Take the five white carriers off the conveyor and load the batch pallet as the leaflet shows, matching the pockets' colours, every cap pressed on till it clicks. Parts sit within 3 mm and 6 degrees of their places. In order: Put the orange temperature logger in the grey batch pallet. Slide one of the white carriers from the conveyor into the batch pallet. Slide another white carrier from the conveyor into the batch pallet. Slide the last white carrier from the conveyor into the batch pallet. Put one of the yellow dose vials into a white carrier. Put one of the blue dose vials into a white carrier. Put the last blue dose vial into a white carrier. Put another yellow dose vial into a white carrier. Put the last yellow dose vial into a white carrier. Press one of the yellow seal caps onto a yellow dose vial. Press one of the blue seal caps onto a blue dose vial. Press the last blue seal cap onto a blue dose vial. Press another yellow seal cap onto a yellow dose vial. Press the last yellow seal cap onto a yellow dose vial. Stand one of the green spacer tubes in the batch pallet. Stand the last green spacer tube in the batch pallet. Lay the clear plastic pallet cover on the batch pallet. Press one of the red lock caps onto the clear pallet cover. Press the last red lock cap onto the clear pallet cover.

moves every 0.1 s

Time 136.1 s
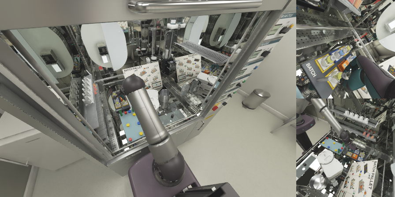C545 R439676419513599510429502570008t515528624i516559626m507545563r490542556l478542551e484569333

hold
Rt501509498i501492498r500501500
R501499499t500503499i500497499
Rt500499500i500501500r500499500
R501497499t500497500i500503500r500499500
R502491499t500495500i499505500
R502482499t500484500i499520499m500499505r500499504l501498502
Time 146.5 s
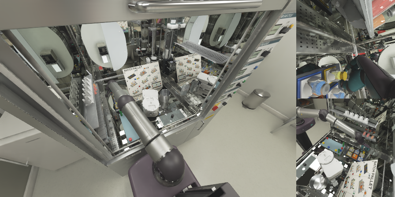C545 R408675443518590540409500542016t514524624i516564626m507545563r490543556l478542551e470604340

R502495499t500491500i500512499m500500502r500499502l500499501
R504487497500500500500t501488500i500515499m500498506r500499504l500499503
R509480491500501500500t501494500i499510499m500498507l501498506
R518478481500502500500t500499500i499504500m500499508r500499506l501499504
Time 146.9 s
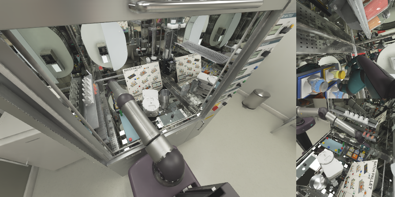C545 R409672442518590540409500542031t515514624i516578625m507544568r490542559l478541554e470601339

R528478471500503500500t500502500
R538481460500504500500m500500504r500500503l501498503
R545485451499505500500r500500502
R550489445499505500500r500500502l500499503
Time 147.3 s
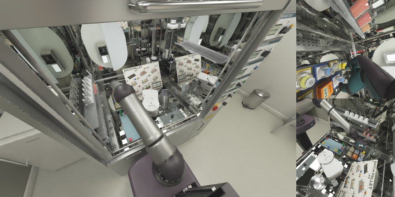C545 R420666430520590540411499546030t515516624i515578625m506543574r490541564l479538558e473579332

R553492443499505500500
R554493442499505500500r500499501
R554494442499506499500r500499501
R554495442499506499500
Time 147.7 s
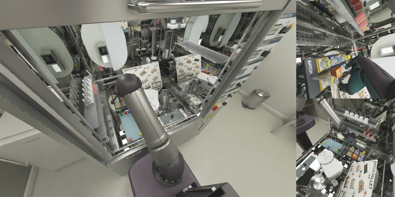C545 R434664415521590539414499550030t515516624i515578625m506543574r490540566l478539559e481560323

R554497443499506499500
R551507447499505500500
R546520453499505500500
R535537464e516501512
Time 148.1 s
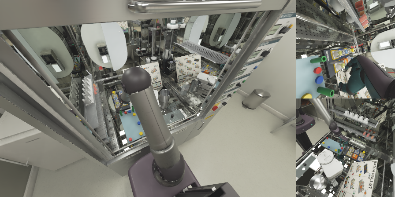C545 R450665398524590537417499555030t515516624i515578625m506543574r490540566l478539559e490550317

R523547477e507515525
R513547487e501521529
R506537494500501500500e498521525
R503523497
